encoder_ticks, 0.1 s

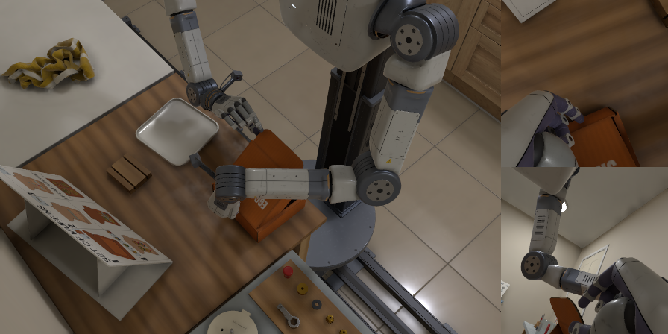R joints 25 47 -93 90 11 64 23, 252 -37 959, -4 95 -32, 10 32 94, 9, tips 15 30 125, 15 63 126, 6 44 74, -10 40 66, -21 40 59. L joints 19 13 -42 87 39 -88 53, 388 10 865, -68 -34 -65, -69 1 72, 52, tips 15 -1 124, 15 -93 126, 7 -44 75, -9 -40 66, -21 -39 60. Torso joints 876. Base. Camera 830 613 2164, -34 -41 -85, -76 65 0
2333,2579,994,3070,2176,2776,2305,9,15,30,125,15,63,126,6,44,74,-10,40,66,-21,40,59,2263,2198,1573,3043,2493,1042,2651,52,15,-1,124,15,-93,126,7,-44,75,-9,-40,66,-21,-39,60,876,0,0,2048

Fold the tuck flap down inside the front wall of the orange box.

2329,2561,1008,3068,2142,2769,2242,9,15,30,125,15,63,126,6,44,74,-10,41,66,-21,40,58,2262,2198,1572,3044,2491,1041,2652,53,15,-1,124,15,-93,126,7,-44,75,-10,-41,65,-21,-39,60,876,0,0,2048
